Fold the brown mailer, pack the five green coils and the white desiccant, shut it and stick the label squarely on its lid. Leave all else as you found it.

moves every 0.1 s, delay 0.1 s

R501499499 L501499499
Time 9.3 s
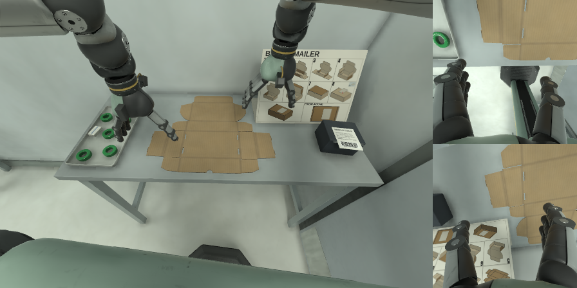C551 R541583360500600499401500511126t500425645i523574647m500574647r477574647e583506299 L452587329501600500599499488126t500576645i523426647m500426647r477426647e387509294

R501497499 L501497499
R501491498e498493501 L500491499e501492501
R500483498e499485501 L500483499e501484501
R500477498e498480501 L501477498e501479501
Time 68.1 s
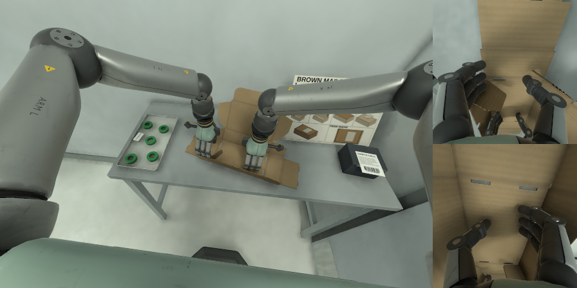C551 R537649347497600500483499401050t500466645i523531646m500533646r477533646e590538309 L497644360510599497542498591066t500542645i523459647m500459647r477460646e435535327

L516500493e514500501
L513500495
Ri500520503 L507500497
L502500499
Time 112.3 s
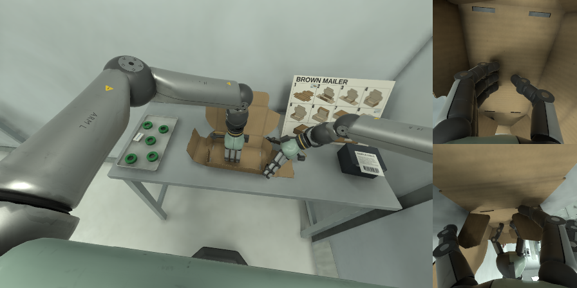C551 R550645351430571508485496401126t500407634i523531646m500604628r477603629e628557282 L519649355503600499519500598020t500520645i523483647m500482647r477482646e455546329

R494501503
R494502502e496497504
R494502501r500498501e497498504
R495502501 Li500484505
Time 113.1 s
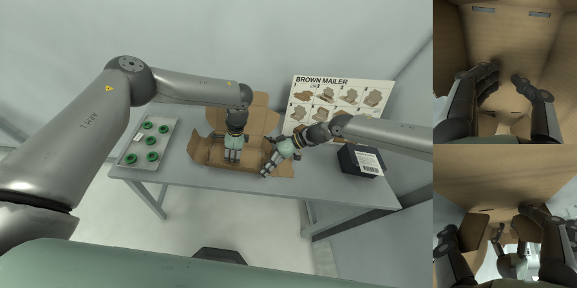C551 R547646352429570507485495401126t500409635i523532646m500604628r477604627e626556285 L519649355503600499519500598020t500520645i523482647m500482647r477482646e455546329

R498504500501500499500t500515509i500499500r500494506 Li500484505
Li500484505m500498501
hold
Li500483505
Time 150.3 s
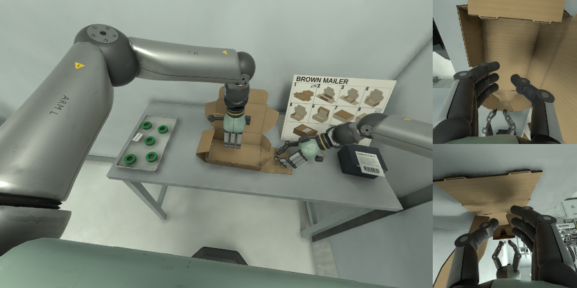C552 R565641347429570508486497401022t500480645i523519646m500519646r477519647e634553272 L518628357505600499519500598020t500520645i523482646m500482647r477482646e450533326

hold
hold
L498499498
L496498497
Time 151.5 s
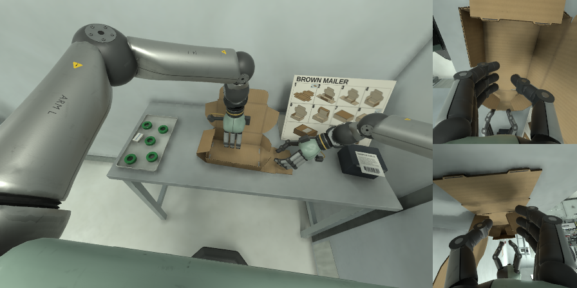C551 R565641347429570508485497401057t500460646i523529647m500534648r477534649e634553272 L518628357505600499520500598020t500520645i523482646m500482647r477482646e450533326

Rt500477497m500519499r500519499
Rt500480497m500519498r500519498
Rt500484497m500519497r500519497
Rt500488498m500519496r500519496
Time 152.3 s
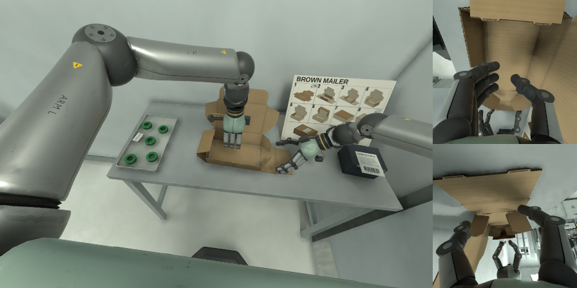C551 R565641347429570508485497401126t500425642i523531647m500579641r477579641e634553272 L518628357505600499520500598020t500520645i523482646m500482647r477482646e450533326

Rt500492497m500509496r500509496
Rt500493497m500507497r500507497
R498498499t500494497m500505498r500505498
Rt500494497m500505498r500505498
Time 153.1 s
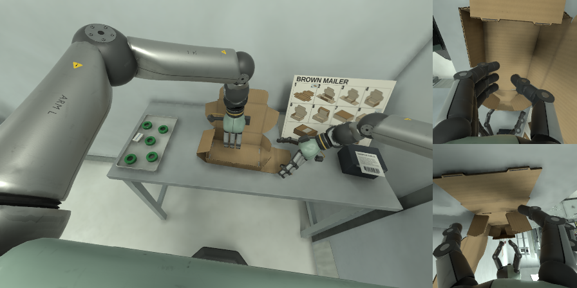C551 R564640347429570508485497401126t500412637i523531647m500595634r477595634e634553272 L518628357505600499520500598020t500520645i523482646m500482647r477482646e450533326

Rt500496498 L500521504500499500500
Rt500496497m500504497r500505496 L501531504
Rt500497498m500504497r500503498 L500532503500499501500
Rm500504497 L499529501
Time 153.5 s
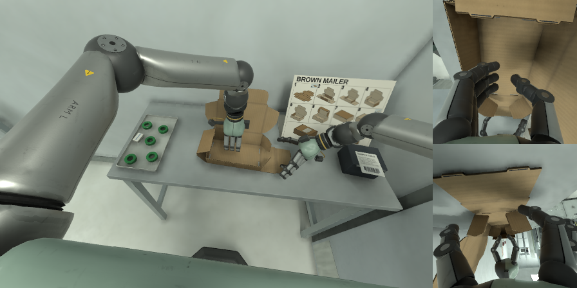C551 R565640347429570508485497401126t500408635i523531647m500600631r477601630e634553272 L518638358505600498519501598020t500520645i523482646m500482647r477482646e453540327

L499525499
L498521498
R499499499 L499515499501500499500
L499512499
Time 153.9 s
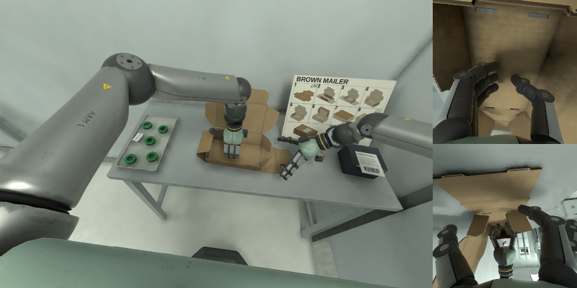C551 R564640347429570508485497401126t500406633i523531647m500604628r477603629e634553272 L519649359505600499518500598020t500519645i523482646m500481647r477482646e455546328

L498513499
L498515499m500501500
L498515499
Lt500498500i500499501r500501500
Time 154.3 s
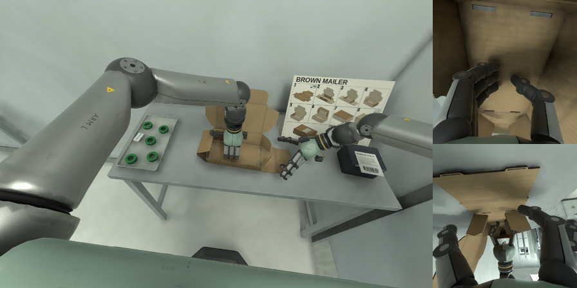C551 R565640348429570508485497401126t500406633i523531647m500604628r477603629e634554274 L519649360504600500518499598020t500519644i523482645m500481646r477482646e456547329

L498515499t500494498i500501500m500503499r500503499
Lt500490497i500504500m500506499r500505499
R494502504 Lt500487495i500506499m500508498r500506498
R485505509500499499500 Lt500485494i500508499m500508498r500506498
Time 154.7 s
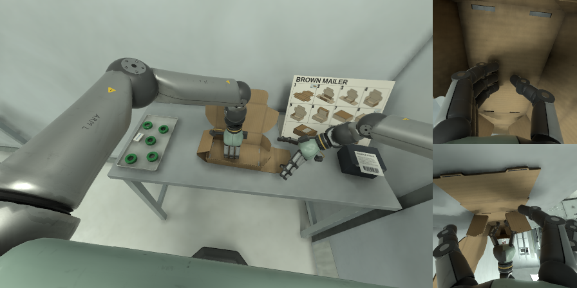C551 R564641348429570508485497401126t500406633i523531647m500604628r477603629e633554275 L519649360504600499518500598016t500516643i523482644m500482645r477485645e456547329

R480507512 Lt500491497i500505500m500506500
R479507512500499499500 Lt500511505i500497504m500496504r500493503
R481506510 Lt500514506i500495505r500491504
R483505506 Li500493506m500493505r500490504
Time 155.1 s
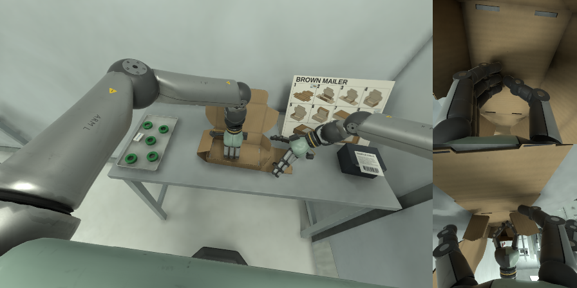C551 R556644352429571507487497401126t500406633i523531647m500603628r477603629e628556282 L519650359504600498518501598005t500509641i523486643m500486644r477488644e456548329

R486503504 Lt500511503i500493505m500493504r500490503
R488501503500501500500 Lt500511503i500493505m500493504r500490503
R491500504500502500500 Lt500511503i500493505m500493504
R494500505500502500500 Lt500510503i500492505m500492504r500492502
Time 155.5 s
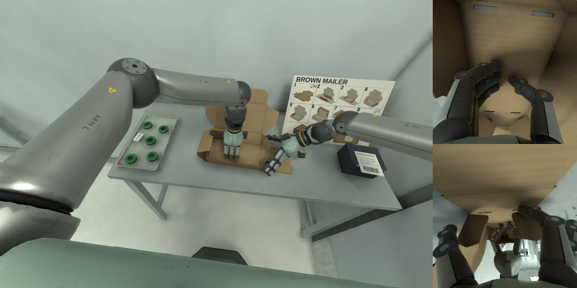C551 R551645354429570508486497401126t500406633i523531647m500603628r477603629e627558284 L519649360504600499518500598015t500517643i523484645m500484646r477483646e456547329

R495500505500502500500e497498503 Lt500509503i500492505r500493502
R495500504 Lm500492503
R494501504 Li500491505m500491503
R494502503 Lt500507503
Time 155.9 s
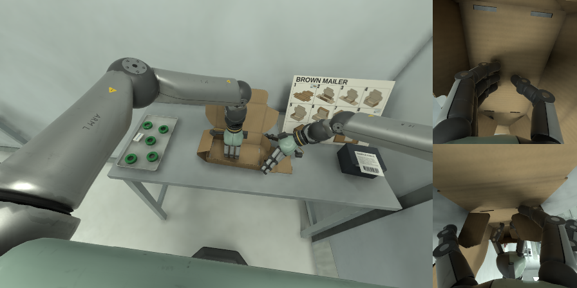C551 R548645356430570509484497401126t500406633i523531647m500603628r477604628e625557285 L519649360504600499518500598018t500520644i523484646m500484646r477480647e457547329

R494501502r500503497 Li500490505m500490503
R493501502i500500501r500503497 Lr500496502
R493502502 Li500489504m500490503r500497501
R495503501t500502501 Lm500490503
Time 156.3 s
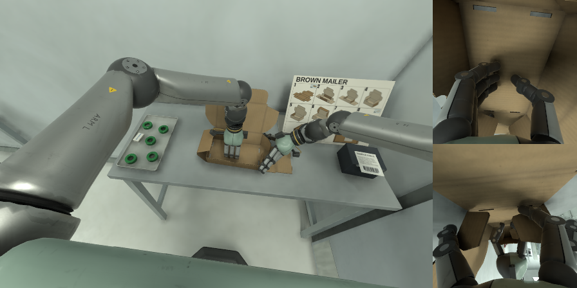C551 R546646356430570509484497401126t500406633i523531647m500603628r477606625e624558286 L519649360504600499518500598019t500520645i523484646m500483647r477480647e457547329

R495504501t500507504i500499501r500499501 Lr500498501
R495506501t500511507r500497503 Li500488505
R495507500t500514508r500496503 Lm500490503r500499501
R495507500t500515509i500498501r500496503 Li500487504
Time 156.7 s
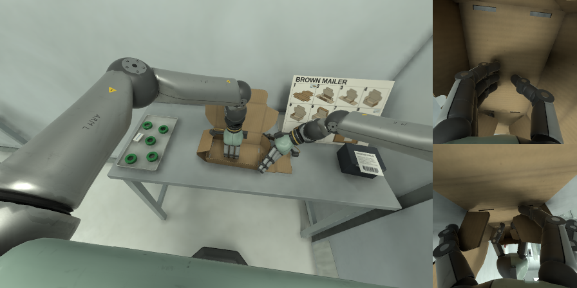C551 R546646357430571509484496401126t500411636i523532646m500603628r477606626e624558287 L519649361504600500518500598019t500520645i523484646m500483647r477480647e456547329

Rt500515508i500497501r500496503 Lm500489502r500500501
R495507500501500500500i500496501r500493506 Li500486504r500501500
hold
Lt500507502
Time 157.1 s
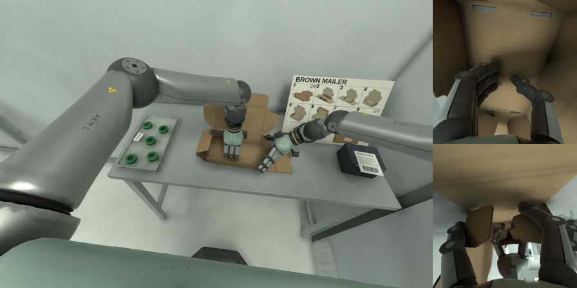C551 R546646357430571509483496401126t500421642i523532646m500603628r477603628e624558287 L519649361504600500518500598021t500520645i523484646m500481647r477480647e456547329

Rt500483489i500499500r500499501 Li500485505
Rt500479485i500498500r500498503 Lr500502500
Rt500477482r500495505 L498514498m500493503
Rt500489492i500498502 L498509498i500484504m500493502r500503499
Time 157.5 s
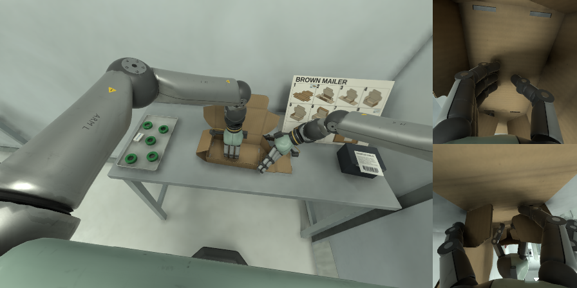C551 R546646357430571508484496401126t500409635i523531645m500603628r477604627e623558288 L519649361504600500518500598022t500520645i523484646m500480647r477480647e456547329

Rt500499500i500497503r500492507 L498504498m500494502
Rt500504504i500495503r500491508 L498500498i500484504
L498494498t500504501m500496502
L499488497t500498499m500502500r500499500
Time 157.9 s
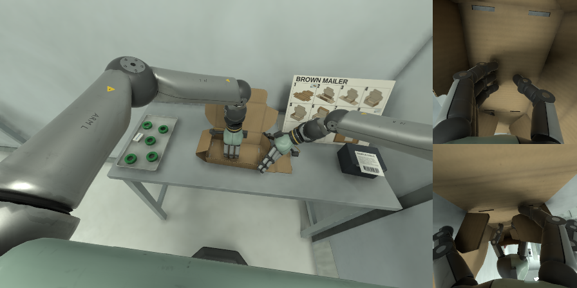C551 R546645356430571507484495401126t500404631i523531647m500603628r477603629e623557287 L518648360504600499518500598032t500525647i523475649m500475649r477482646e455546328

L499481498501500499500t500495498i500502499m500506498
L498475498502500499500i500511497m500507498
L495470498503501498500t500496499i500513496m500505498
L490465497503505496500
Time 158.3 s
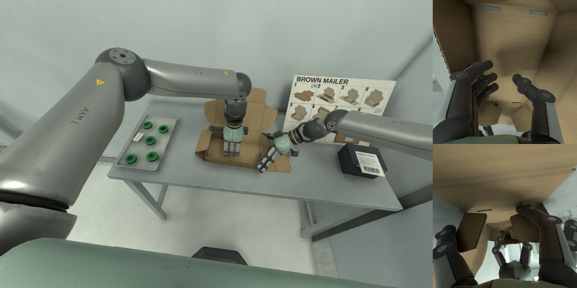C551 R545645356429570508484495401126t500405632i523528647m500603628r477601630e624558286 L518639359505600501519498598024t500522645i523475649m500480647r477482647e450539328

L483464498504509495500e466476498
L478466500506514493500e457476495
L476475501508518493500
L475488503509521494500
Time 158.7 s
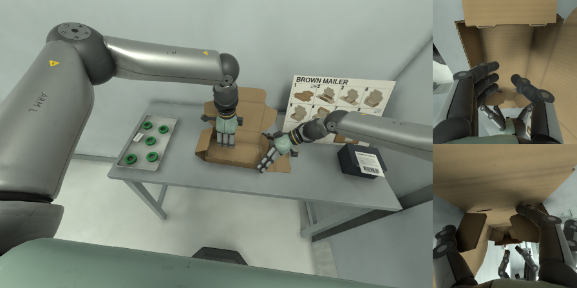C551 R545645356429570508484495401126t500405632i523528647m500603628r477601631e624558286 L511624359515599508534487593021t500520645i523481646m500482647r477481647e432530326

L477498505511522494500
L477501506511522494500
L476501506512522495500r500501500
L477501506512522495500
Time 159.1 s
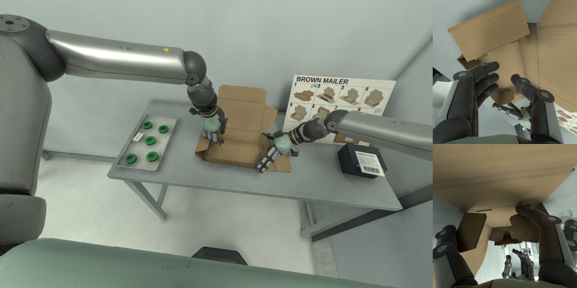C551 R545645356429570508484495401126t500405632i523527648m500603628r477601631e624558286 L501622361528594518560469573021t500520645i523481646m500482647r477481647e413530322

L478501505512522494500
L477502505512522494500
L476502506512522495500
L477503506511523495500e468509482
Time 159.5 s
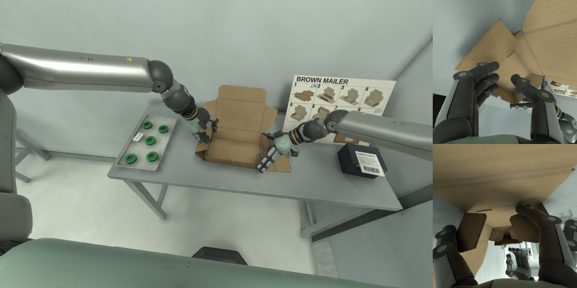C551 R546645356429570508484495401126t500405632i523527648m500603628r477601631e624558286 L492622364542588523577452542021t500520645i523481646m500482647r477482647e396534314

L478503506511523494500e471510482
L478504506512522494500e475510483
L477505506512522494500
L477506506512523494500
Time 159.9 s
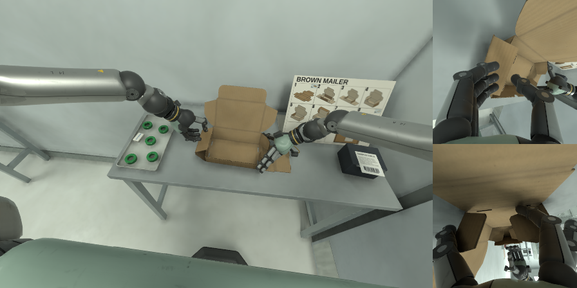C551 R546645356429570508484495401126t500405632i523527648m500603628r477601631e624558286 L483624367557579521581441505021t500520645i523481646m500482647r477482647e385538307

L478508507512522494500
L481511506512521494500
L486516504509518493500
L496521502504511493500
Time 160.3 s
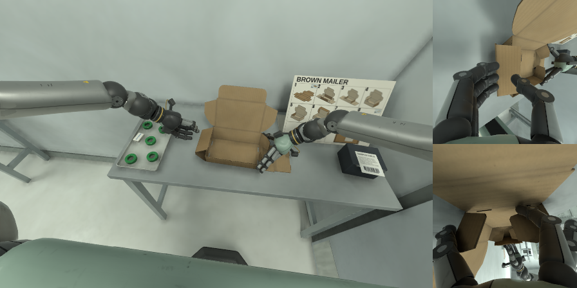C551 R546645356429570508484495401126t500405632i523527648m500603628r477601631e624558286 L474628369570570514571436469021t500520645i523481646m500482647r477482647e381544304

L504519500501504495500
L504510499500501497500
hold
hold
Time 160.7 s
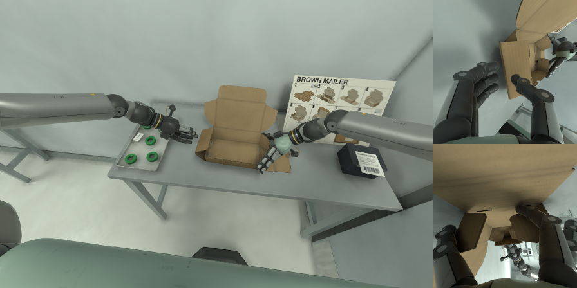C551 R546645356429570508484495401126t500405632i523527647m500603628r477601631e624558286 L474634369575565510564432463021t500520645i523481646m500482647r477482647e382548305

hold
L507503500t500503500i500497500m500497500r500496500
L514506500t500506500i500495500m500494500r500494500
L516506500i500495500r500494500
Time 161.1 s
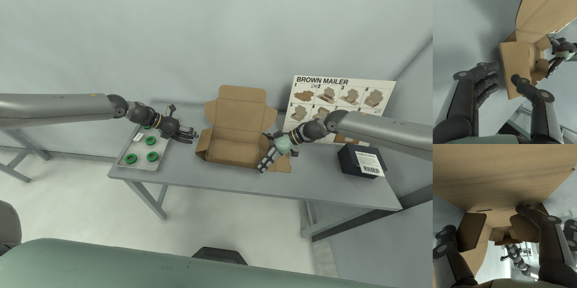C551 R546645356429570508484495401126t500405632i523527647m500603628r477601631e624558286 L476635369575565510564432463023t500521645i523480646m500481647r477481647e384549307

L514503499
L512501497
L511500497
L511499498
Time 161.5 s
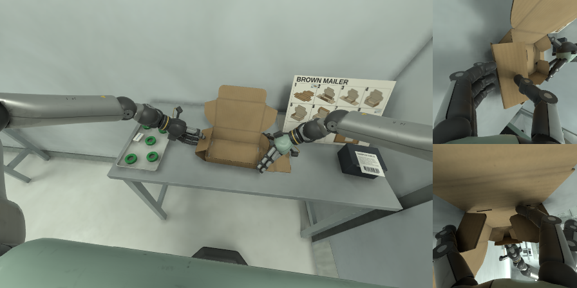C551 R546645356429570508484495401126t500405632i523527647m500603628r477601631e624558286 L482636369575565510564432463032t500526645i523476646m500476647r477476647e386549309

L510499499
L510498499
L509498499
L506499499
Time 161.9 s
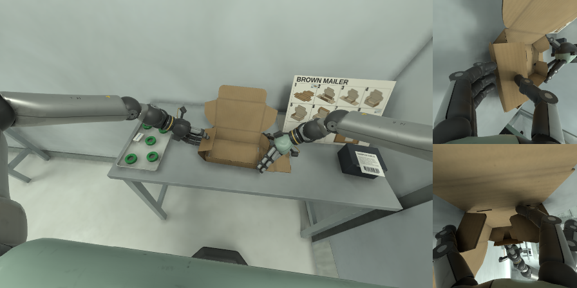C551 R546645356429570508484495401126t500405632i523527647m500603628r477601631e624558286 L487635368575565511564432463032t500526645i523476646m500476647r477476647e388549310

Li500499501
hold
hold
Rt500531515i500507498m500489509r500495504
Ri500507497m500484512r500494505
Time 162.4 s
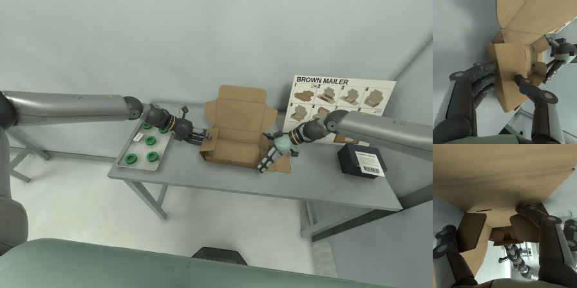C551 R546645356429570508484495401126t500406632i523527647m500603628r477601631e624558286 L487635368575565511564432463032t500526645i523475647m500476647r477476647e388550310

Rt500530514i500507497m500484512
Rt500530510i500508498m500483510
Rt500529508i500508501m500483510
Rt500525507i500504503
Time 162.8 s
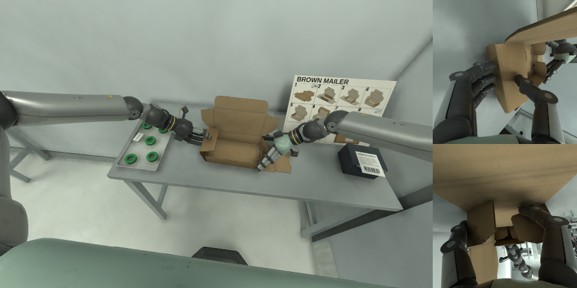C551 R546646357429570509483496401126t500429645i523535644m500591638r477603629e624558286 L487635368575565510564432463032t500526645i523475647m500476647r477476647e388549310

Rt500519504i500495503m499487507
Rt500510501i500492503m499490506r501495505 Li500501499
Rt500495496i500492500
Rt500492494i500489500 Li500502499
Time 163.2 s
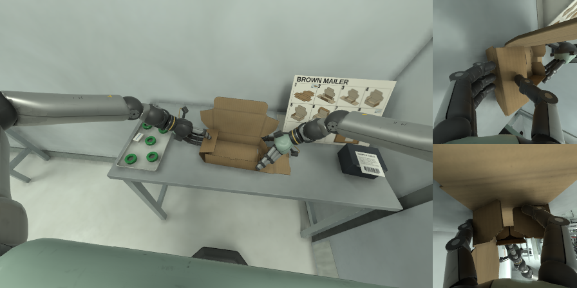C551 R546645357429570509484496401126t500434647i523536647m500588640r477600631e624558286 L487635368575565511564432463032t500526645i523475647m500476647r477476647e388549310

Rt500489492i500492499m500492504r500496503
Rt500490493i500495501m500493504r500498502
Rt500493496i500498501m499493504
Rt500500501i500499501m499492504
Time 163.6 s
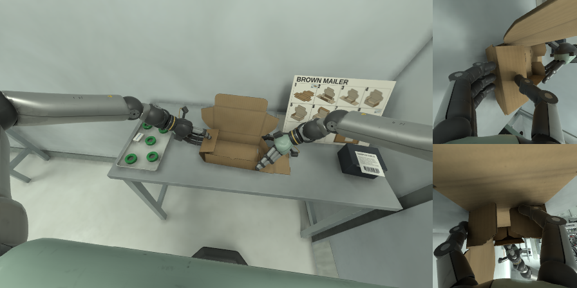C551 R545645356429570507484495401126t500423640i523532647m500584642r477598634e624558287 L487635368575565511564432463032t500526645i523475646m500476647r477476647e388550310

hold
hold
Rt500519506 Li500502500
Rt500531508r500498502
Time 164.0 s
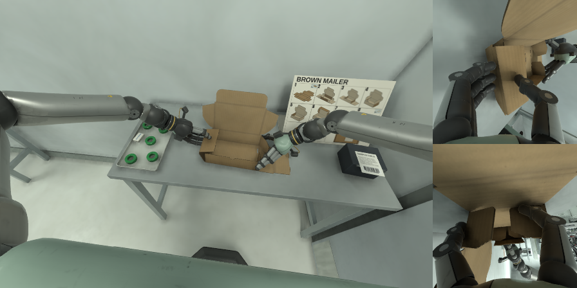C551 R546645356429570508484495401126t500422640i523532647m500584642r477598634e624558286 L487635368575565511564432463032t500526645i523476646m500476647r477476647e388550310

Rt500531507r500497502
Rt500530505r500496503
Rt500528504i500495500m500489505
Rt500526504i500493500m500488506
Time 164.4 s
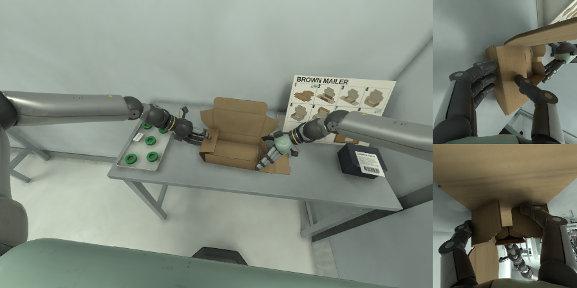C551 R546645357430570509483496401126t500435645i523536647m500587640r477598633e625558286 L487635368575565510564432463032t500526645i523476646m500476647r477476647e388550310

hold
hold
hold
L506499498502499502500
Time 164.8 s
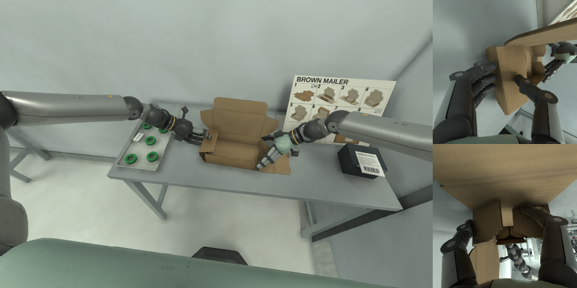C551 R546645357430570510483497402126t500436646i523537647m500588640r477599633e625558285 L487635368575565511564432463032t500526645i523476647m500476647r477476647e388549310

L511499497504498505500
L513500498507497508500
L513502500509496510500e513490509
L512503502511495511500e516488511
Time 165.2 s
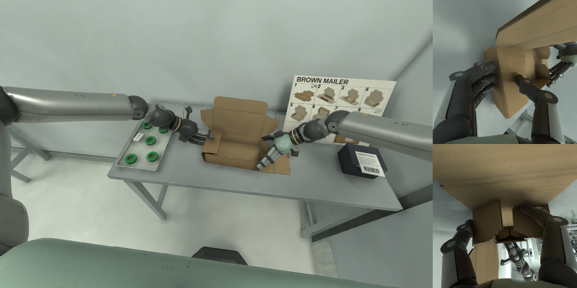C551 R546645357430570510482497402126t500436646i523537647m500588640r477599633e625558286 L492636368565572523574446460033t500526645i523476646m500476647r477476647e391546312

L510505505513494512500e517493511
L508506505514493511500m500501500
L506506504514492510500t500499500i500502500
L505506505514492510500
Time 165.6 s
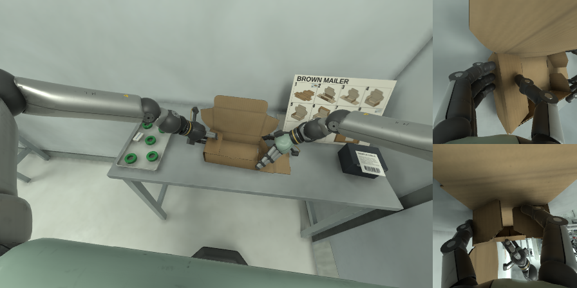C551 R546645357430570510482497402126t500436646i523537647m500588640r477599633e625557286 L494637370552575542584464460033t500527645i523475647m500475647r477476647e397544316

L504507504513492510500
L502506503512491510500
L501506503512489510500t500498499m500501500
L500505503513489510500i500502500
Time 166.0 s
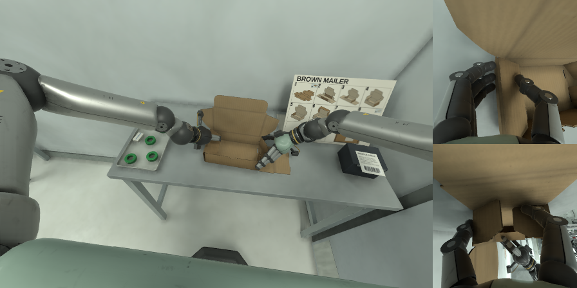C551 R546645357430570510482497402126t500435646i523537647m500588640r477599632e625558286 L495640372533572561593484468033t500526645i523476647m500476647r477476647e406544321

L500503502512490509500i500501500
L500502501507494506500i500499500
hold
hold
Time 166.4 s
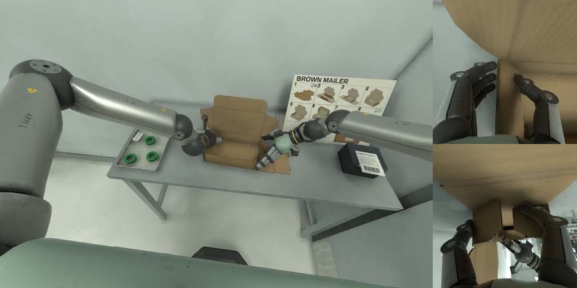C551 R545645357430570510482497402126t500436646i523537647m500588640r477599632e624558285 L495640373521567571597495476031t500526644i523477647m500477647r477476647e414547325

hold
hold
L499500502504499501500t500500501i500502500m500502500r500502500
L498500503508498503500t500501500i500506500m500505500r500505500
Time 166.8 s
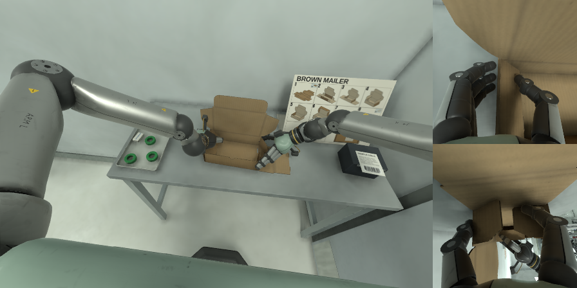C551 R546645357430570510482497402126t500435646i523537647m500588640r477599632e625558285 L495640374520565573597496476032t500526645i523476647m500477647r477476647e415547325

L498501503509497504500i500509500m500508500r500509500
L499501504508498503500i500511500m500511500r500511500
L499500504509498503500t500496499i500500499m500500499r500500499
L499500504508498503500t500484496i500504498m500503498r500503498
